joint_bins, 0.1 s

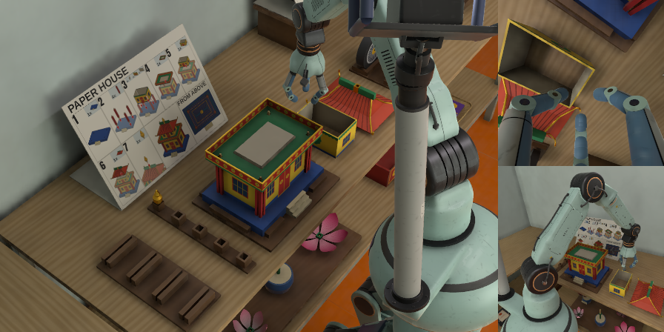R joints 25 29 102 6 41 -29, 433 -209 119, 0 0 -100, 100 0 0, 42, tips 0 -29 147, 25 14 147, -25 14 147. Torso joints 250. Base. Camera -365 1041 1394, 43 -54 -72, -78 -62 0

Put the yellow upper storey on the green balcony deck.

128 129 126 128 130 128 74 128 128 128 128 128 128 128 128 128 128 128 128 128
